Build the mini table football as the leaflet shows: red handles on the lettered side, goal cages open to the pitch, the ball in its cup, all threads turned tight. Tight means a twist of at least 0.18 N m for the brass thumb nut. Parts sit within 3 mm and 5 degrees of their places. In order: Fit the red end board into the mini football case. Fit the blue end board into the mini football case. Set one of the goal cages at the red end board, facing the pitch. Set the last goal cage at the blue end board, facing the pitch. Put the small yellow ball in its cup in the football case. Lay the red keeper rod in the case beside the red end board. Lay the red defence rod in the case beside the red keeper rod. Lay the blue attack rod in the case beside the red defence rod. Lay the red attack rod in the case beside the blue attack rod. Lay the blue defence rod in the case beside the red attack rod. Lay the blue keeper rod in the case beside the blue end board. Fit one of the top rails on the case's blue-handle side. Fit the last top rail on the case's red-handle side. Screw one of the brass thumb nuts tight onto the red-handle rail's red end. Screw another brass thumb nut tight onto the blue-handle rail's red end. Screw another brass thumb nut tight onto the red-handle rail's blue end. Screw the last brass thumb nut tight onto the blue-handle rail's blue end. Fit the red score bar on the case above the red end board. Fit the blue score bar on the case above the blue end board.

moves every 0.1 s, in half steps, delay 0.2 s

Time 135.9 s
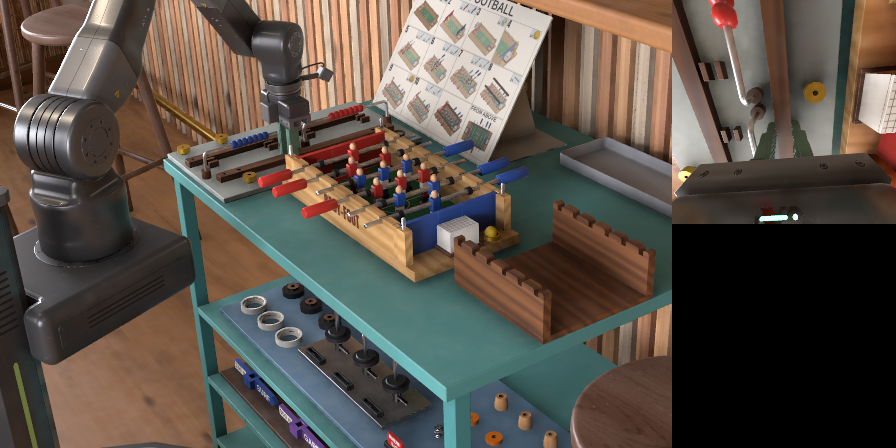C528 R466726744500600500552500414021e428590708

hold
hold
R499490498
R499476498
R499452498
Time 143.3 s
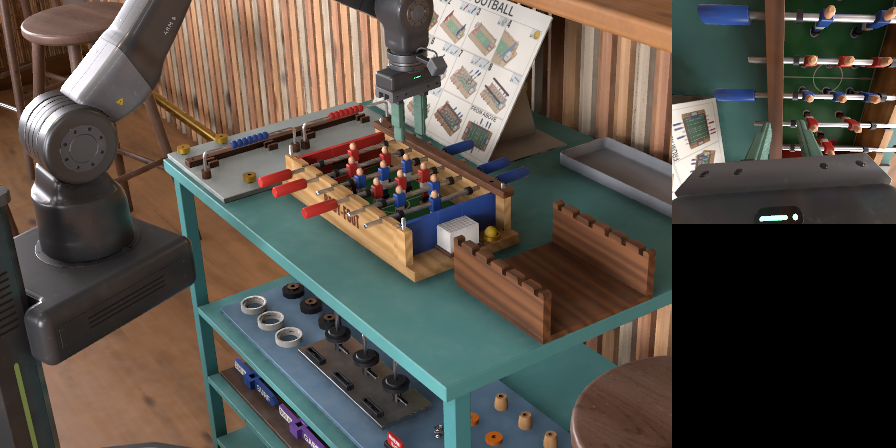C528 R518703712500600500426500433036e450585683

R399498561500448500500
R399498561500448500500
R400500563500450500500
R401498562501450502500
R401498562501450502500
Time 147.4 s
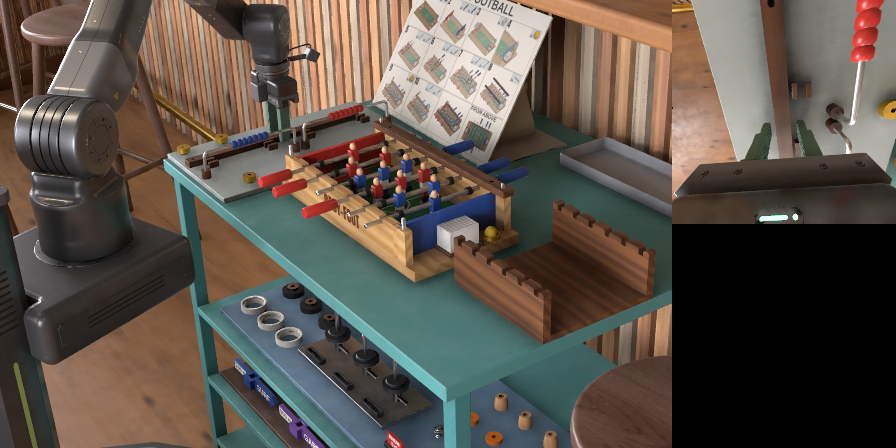C528 R460725770500600500552500415036e422599719

R500498497501500502464
hold
hold
hold
hold
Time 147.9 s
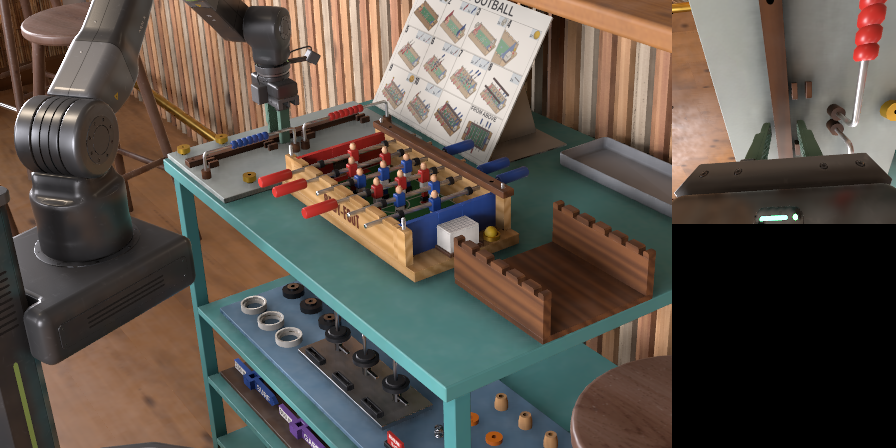C528 R460726770500600501552501415036e423599718

hold
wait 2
R499488498
R499474498
R501448494500498500500
R504424488500496500500
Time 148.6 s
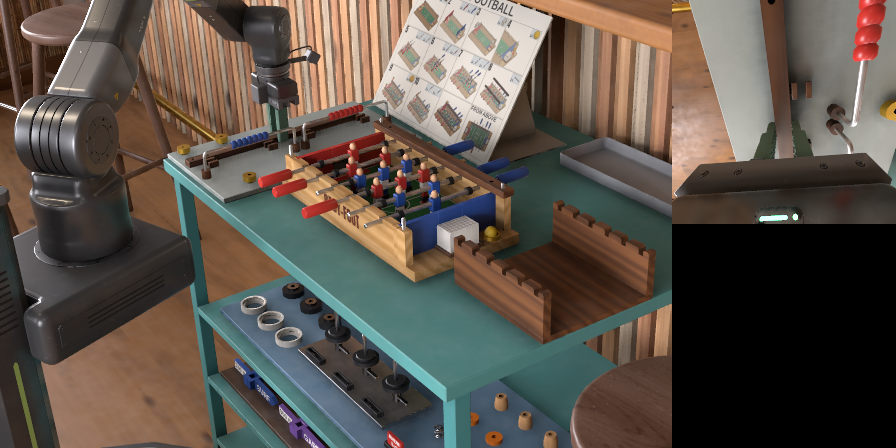C528 R460725770500600501552501415021e422599718

R511412463500484500500
R520416437500472500500
R529434412500460500500
R535456393499452498500
R536478384499448498500
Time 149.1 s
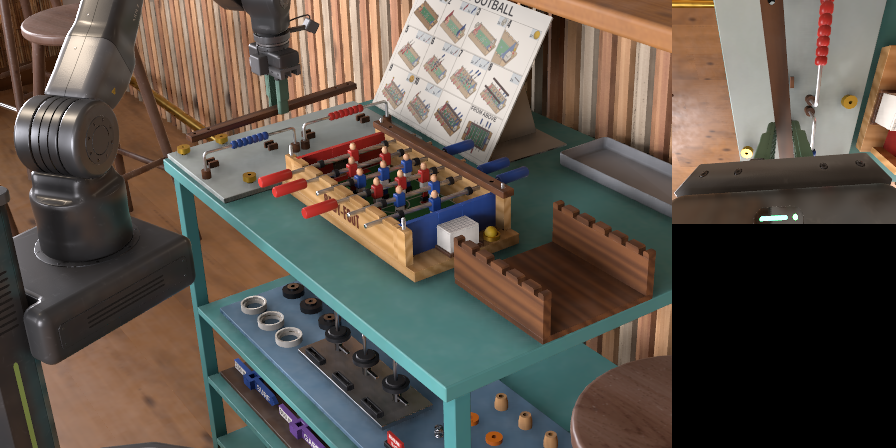C528 R462707763500600501562501421021e421586707

R538490383498446501500
R538498383498446501500
R536500384499446498500
R536498384499446498500
R536498384499446498500
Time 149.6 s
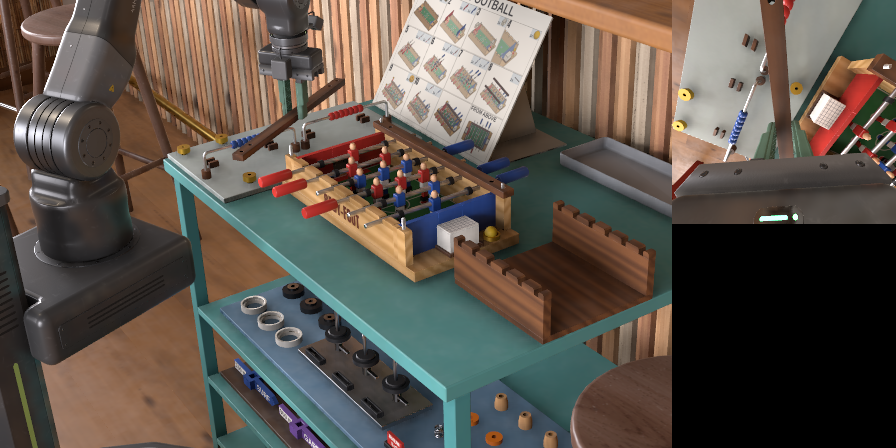C528 R473701730499600501593501464021e426574687

R536498384499446498500
R536500384499446498500
R536498384497446500500
R536498387498446501500
R533498394500450500500
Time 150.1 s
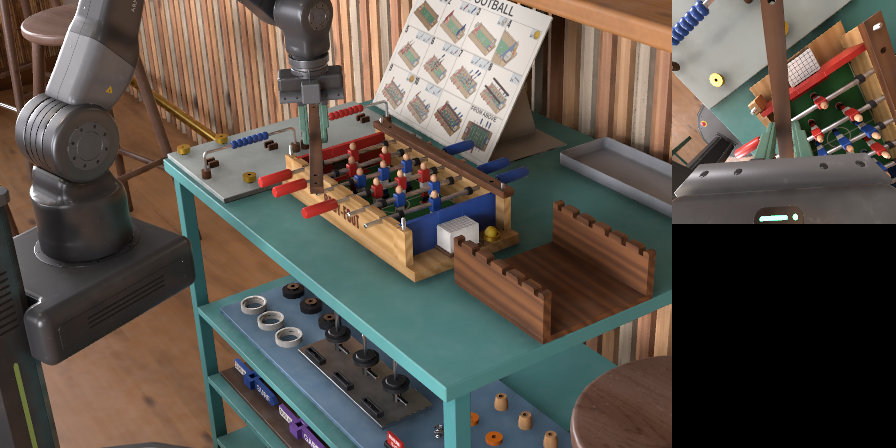C528 R482701702500600501600500508021e430570675

R530500403499456498500
R521498432499468498500
R511500460499480498500
R506502484
R501506494
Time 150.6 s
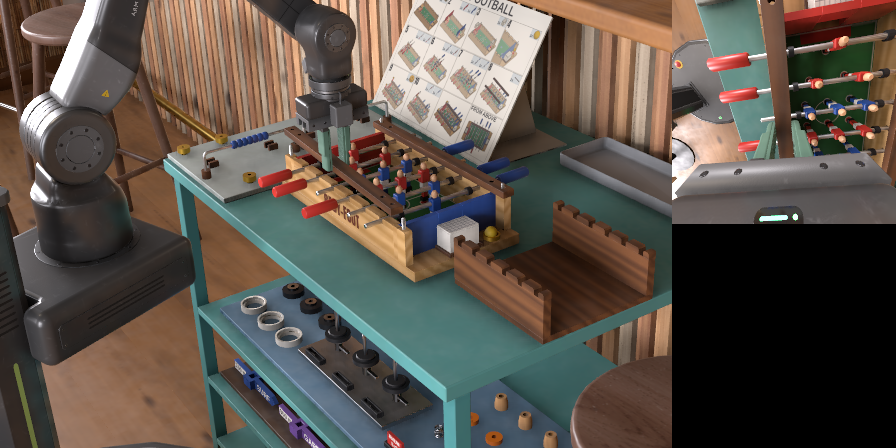C528 R491701675500600501587500550021e436568662

R498504501
hold
hold
hold
hold
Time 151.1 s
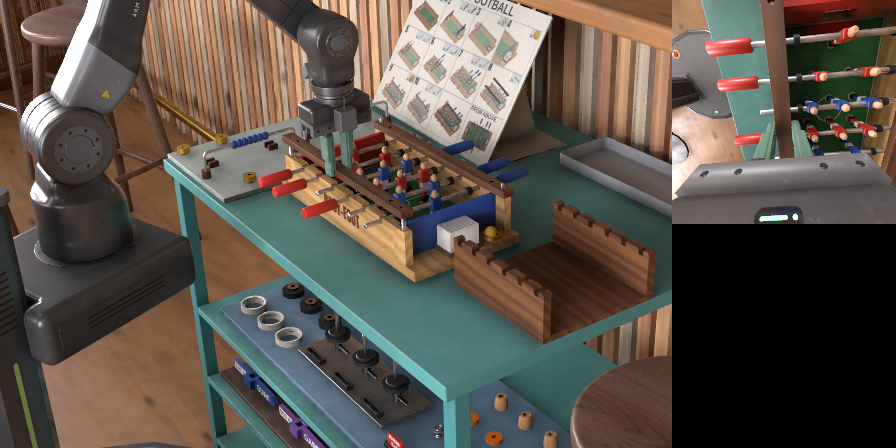C528 R491702674500600500586500551021e437569663

hold
R496498501
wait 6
R499500498
R500504497498498501500
R500506497
R500506500500500500500
R497504500
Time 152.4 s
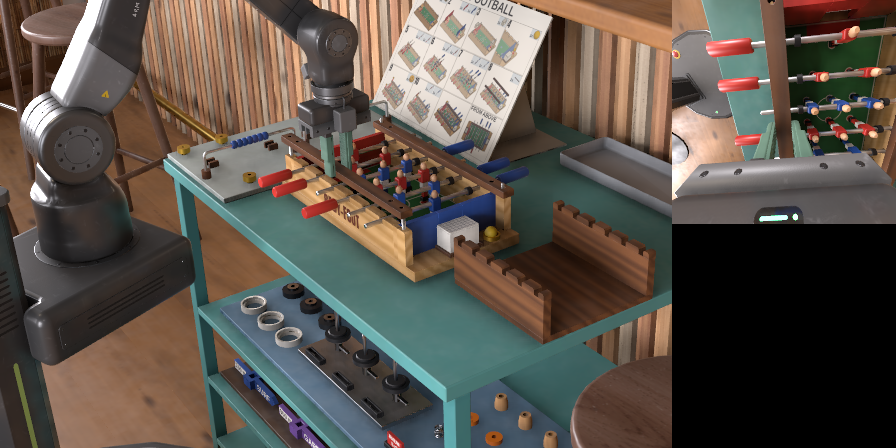C528 R491702674500600500585500552021e437569663

R497504500
R497504500
R498506501
R498506501
R498508501
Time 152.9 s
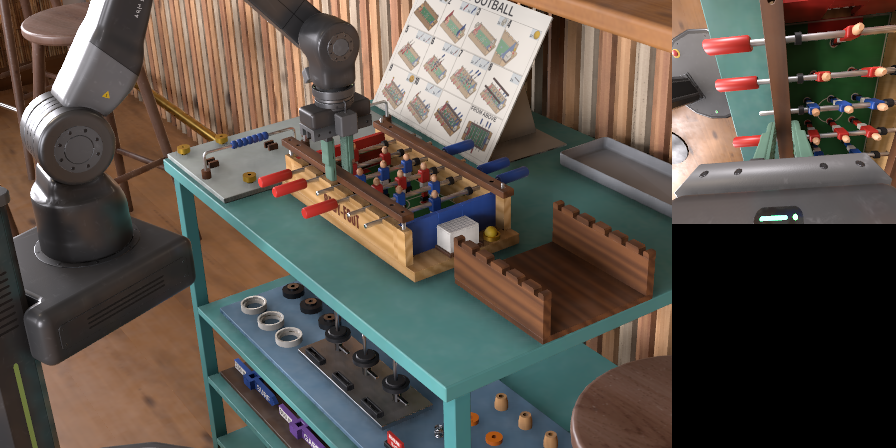C528 R491704674500600500585500552021e439570664

R497510500
R497510500
R497510500
R498510501
R498508501
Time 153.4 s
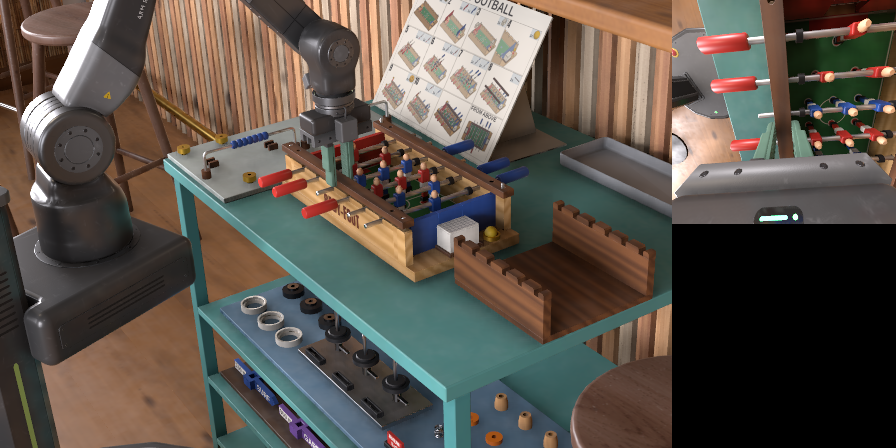C528 R491707674500600500585500552021e441571665

hold
hold
hold
R497500500500500500512
hold
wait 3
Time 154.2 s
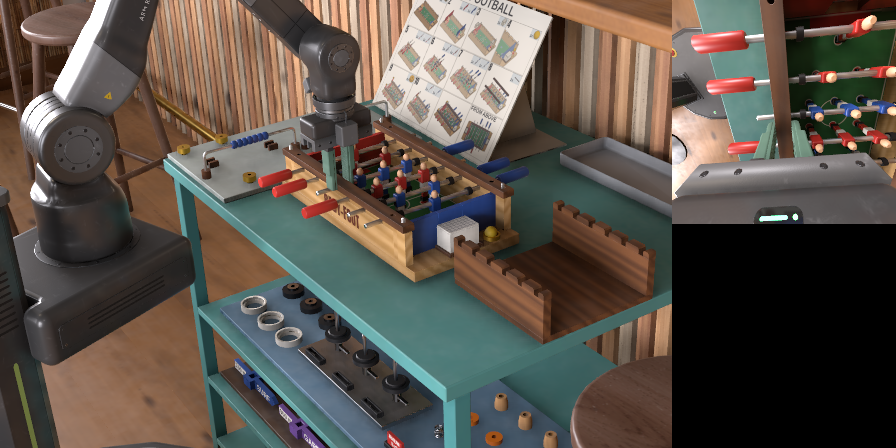C528 R491708674500600500586500552021e442572665

hold
R500494500
R500484500
R497472500500500500503
R497464500
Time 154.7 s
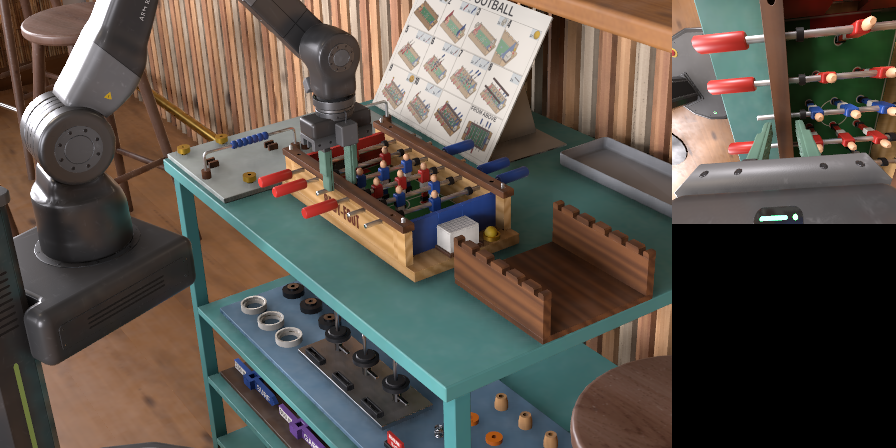C528 R491707674500600500586500552033e441571665

R491470509500494500500
R479484522500482500500
R461496542500468500500
R443498562500452500500
R431498575500442500500
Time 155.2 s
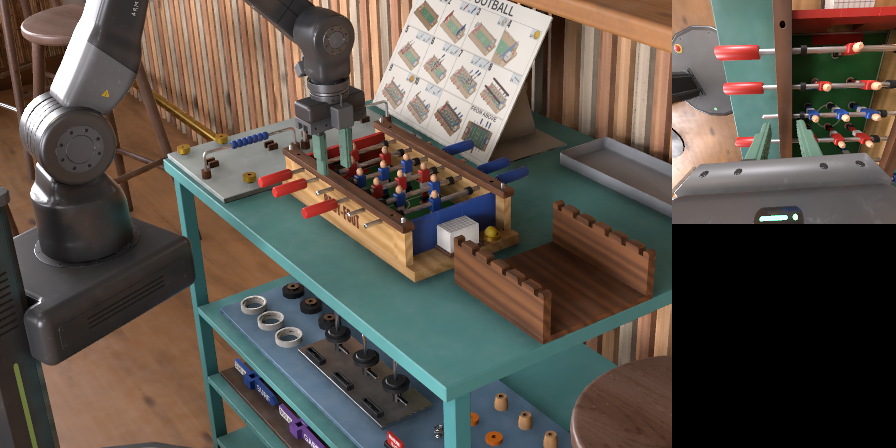C528 R488701677500600500580500559036e436569664

R424498583502436499500
R423500585503434500500
R422500584501434502500
R423506585501434502500
R423518585501434502500
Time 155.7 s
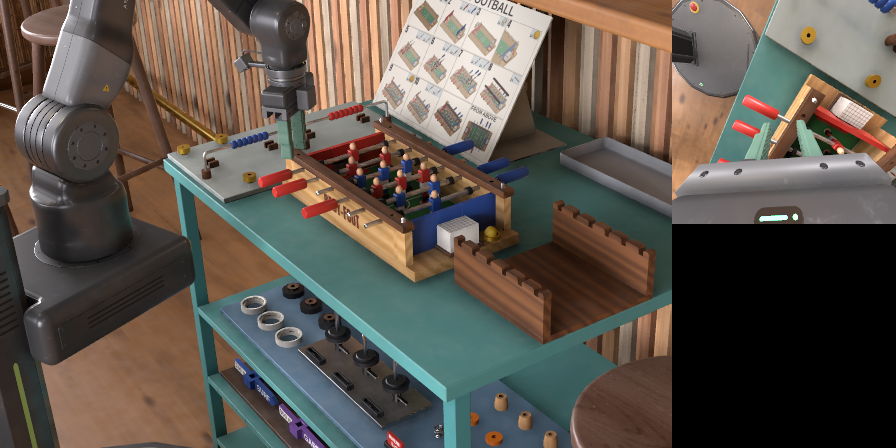C528 R470702698500600500536500593036e425567672

R427534580501438502500
R434552573503444500500
R448560555503456500500
R468560535500472500500
R485550518500488500500
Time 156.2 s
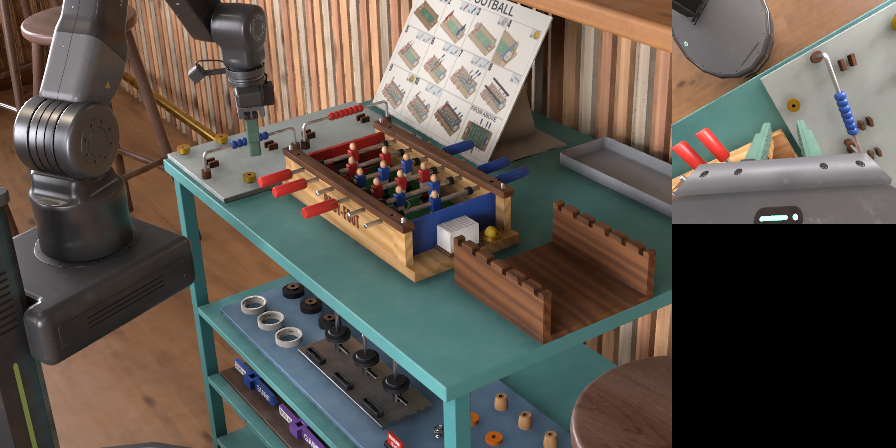C528 R451710719500600500481500598036e417570686

R496532505
R499516498
hold
hold
hold
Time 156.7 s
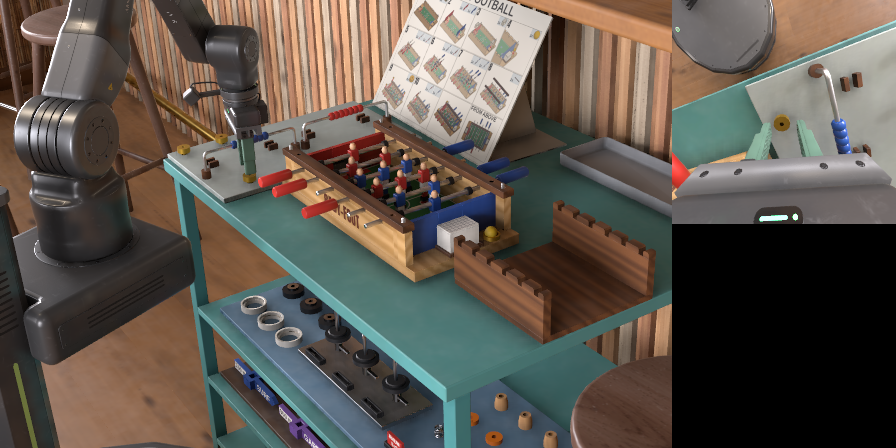C528 R448720723500600500472500596036e418577697

hold
hold
R500498497
R502498496
R500498497500498500500
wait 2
R500512497
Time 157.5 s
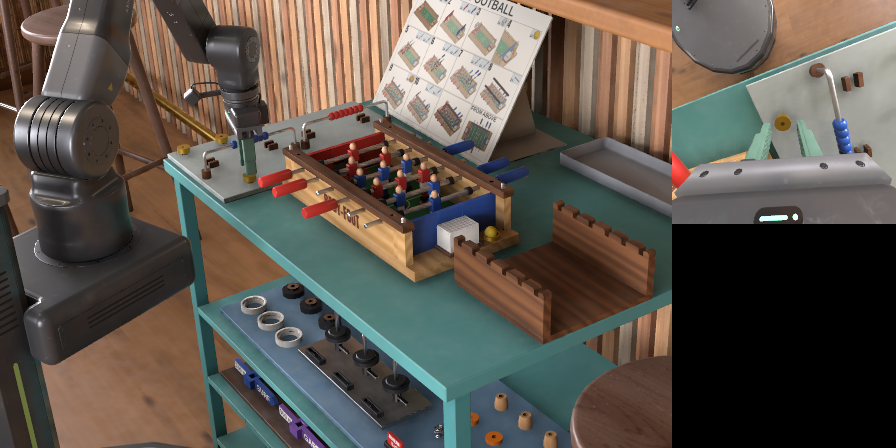C528 R448720722500600500472500596036e418577697

R501522494502500499500
R499524496
R499518498
R499512498
R499504498501500502464
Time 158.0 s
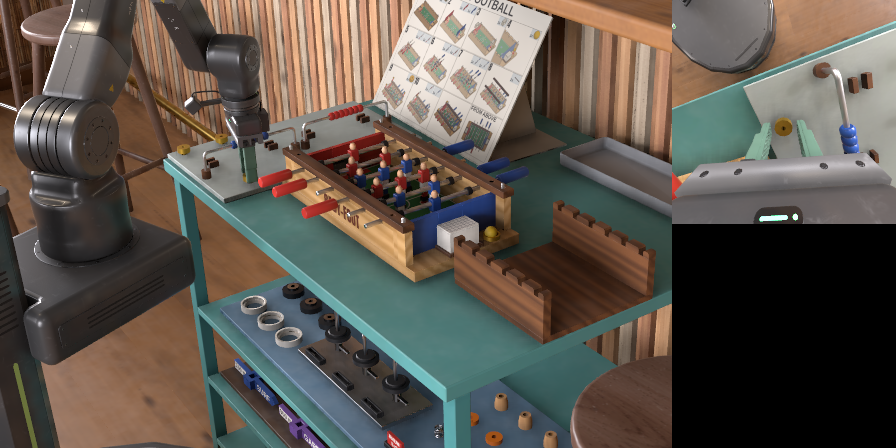C528 R448725722500600500472500596036e420580700

R499500498
hold
hold
hold
R500490497
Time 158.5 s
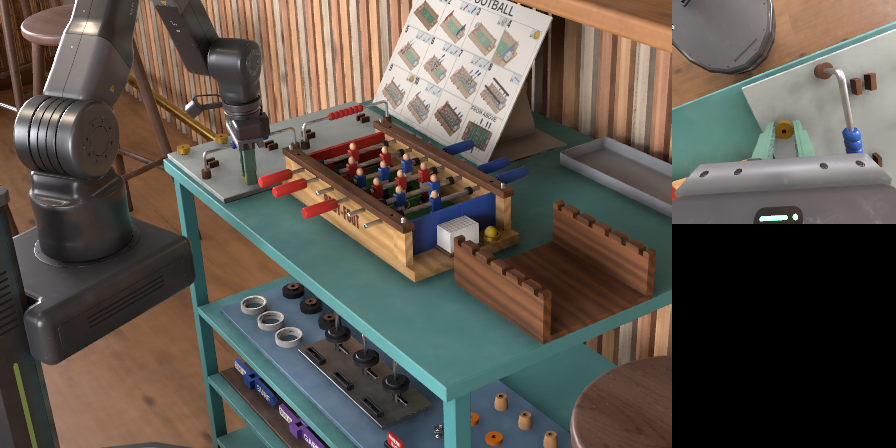C528 R448725722500600501472499596025e420581701

R500478497
R500456497
R504438495499498498500
R518424487499490498500
R538422478500480500500
R562430466500468500500
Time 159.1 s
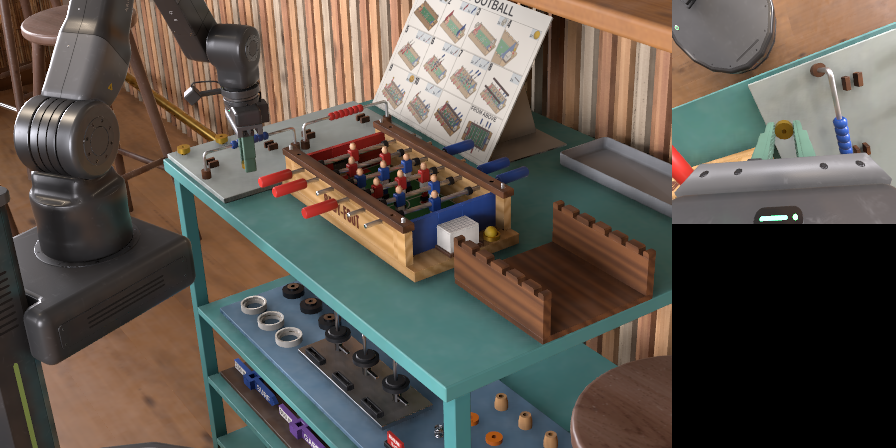C528 R448717722500600500471500596025e418575694

R577444456500460500500
R572466457498462501500
R559486466498468501500
R535496480499480498500
R515500490499490498500
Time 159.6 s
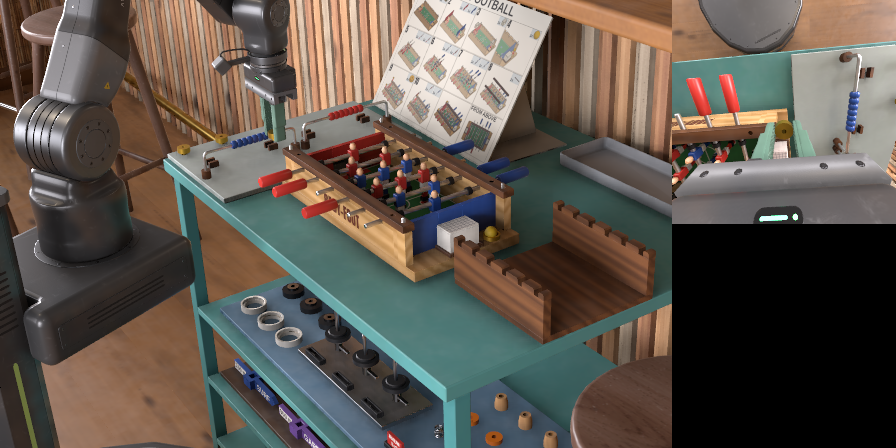C528 R466701712499600500443499582025e422568678

R504502495
R500506497
hold
hold
hold
